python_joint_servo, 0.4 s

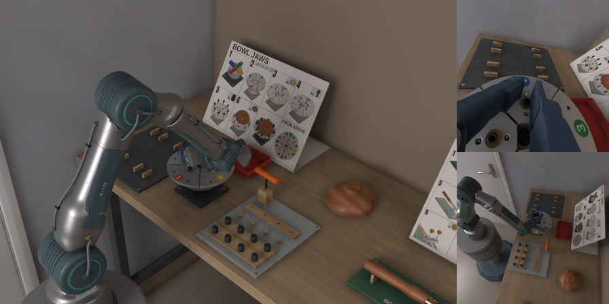R joints 47 22 119 78 60 44, 523 -224 111, 74 45 -50, 53 -85 1, 15. Torso joints 75. Base. Camera -977 -443 1202, 81 6 -59, 6 -100 -1
arm.servo_j([0.828, 0.385, 2.079, 1.360, 1.056, 0.771])
arm.gripper.move(0.015)
torso.move(0.075)
base.move(0.000, 0.000, 0.000)

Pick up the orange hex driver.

arm.servo_j([0.828, 0.371, 2.077, 1.351, 1.059, 0.788])
arm.gripper.move(0.014)
